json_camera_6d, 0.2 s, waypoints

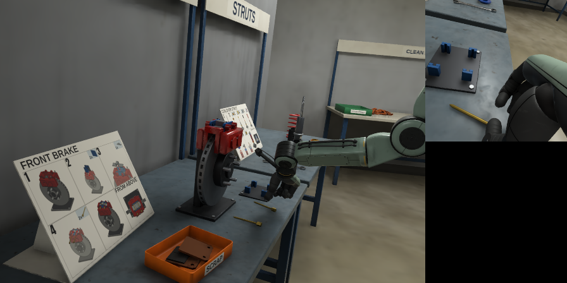R 219 208 1307, -34 83 43, 66 -11 74, 11, tips 22 34 129, 24 75 130, 8 52 90, -14 48 80. Base. Camera 1241, 9 -97 -22
{"arm": {"position": [0.219, 0.208, 1.307], "rotation": [-0.668, -0.540, 0.512, 0.660, -0.113, 0.742], "gripper": 0.011, "thumb": [0.022, 0.034, 0.129], "index": [0.024, 0.075, 0.130], "middle": [0.008, 0.052, 0.090], "ring": [-0.014, 0.048, 0.080]}, "base": [0.000, 0.000, 0.000]}

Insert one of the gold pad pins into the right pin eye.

{"arm": {"position": [0.220, 0.215, 1.309], "rotation": [-0.668, -0.538, 0.513, 0.661, -0.113, 0.742], "gripper": 0.006, "thumb": [0.023, 0.038, 0.127], "index": [0.024, 0.071, 0.128], "middle": [0.008, 0.052, 0.088], "ring": [-0.014, 0.048, 0.078]}, "base": [0.000, 0.000, 0.000]}
